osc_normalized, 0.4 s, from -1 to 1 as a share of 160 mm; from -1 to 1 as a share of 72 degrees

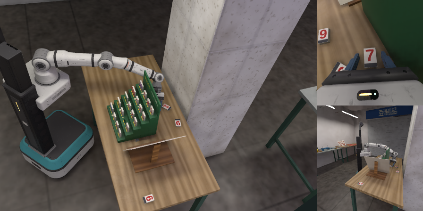R 347 -702 17, -56 -33 -76, -50 87 -1, 66. Base. Camera -804 -1233 1572, 59 26 -77, 52 -85 11

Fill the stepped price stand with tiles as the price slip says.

[0.000, 0.000, -0.002, 0.000, 0.000, 0.000, 0.53, 0.000, 0.000, 0.000]
